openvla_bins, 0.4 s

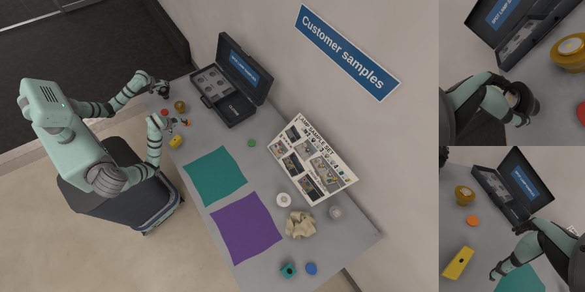R -225 -98 1165, 2 44 90, 75 -60 28, 81, tips 13 -10 103, 18 89 104, 3 90 105. L -369 -365 1420, 2 43 90, -75 61 -28, 64, tips 13 -2 105, 18 -79 105, 3 -79 105. Base. Camera 1207, -2 -44 -90

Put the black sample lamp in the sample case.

128 128 128 128 128 128 255 128 128 128 128 128 128 128 128 128 127 110 90 128 129 129 156 128 128 128 128 128 128 128 128 128 128 128 128
